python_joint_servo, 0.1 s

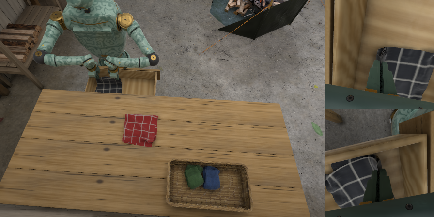R joints 99 14 -101 115 114 -98 40, 367 -30 731, -11 0 -99, -99 -1 11, 2. L joints 73 43 -75 130 114 -121 35, 368 129 732, -12 0 -99, 99 0 -12, 3. Torso joints 158. Base. Camera 1249 525 1900, -48 -2 -88, -6 100 1
right.servo_j([1.728, 0.248, -1.770, 1.999, 1.984, -1.708, 0.706])
right.gripper.move(0.002)
left.servo_j([1.272, 0.742, -1.307, 2.266, 1.985, -2.117, 0.603])
left.gripper.move(0.003)
torso.move(0.158)
base.move(0.000, 0.000, 0.000)

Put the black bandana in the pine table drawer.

right.servo_j([1.668, 0.249, -1.788, 1.984, 1.960, -1.685, 0.685])
left.servo_j([1.190, 0.737, -1.295, 2.247, 1.953, -2.109, 0.573])
left.gripper.move(0.000)
